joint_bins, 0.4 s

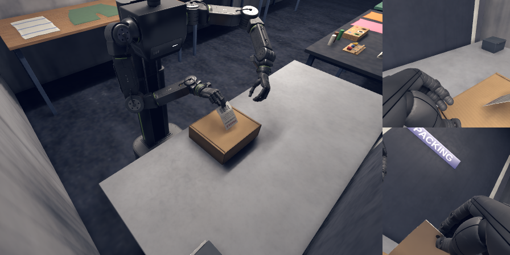R joints 16 11 -57 110 -65 -64 77, 513 10 179, 84 2 -54, 54 -10 83, 0, tips 12 35 104, 19 44 105, 6 44 106, -9 36 47, -18 35 43. L joints 86 54 -102 92 115 -27 17, 573 156 190, -15 -60 -79, -97 26 -1, 20, tips 13 -23 105, 18 -55 105, 4 -56 105, -10 -56 102, -23 -58 92. Torso joints 757. Base. Camera 964 -602 796, -51 48 -71, 67 74 1

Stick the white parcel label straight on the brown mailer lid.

127 127 127 129 126 127 127 0 128 128 128 128 128 128 128 128 128 128 128 128 128 128 128 129 131 128 132 127 129 128 63 128 128 128 128 128 128 128 128 128 128 128 128 128 128 128 128 127 128 128
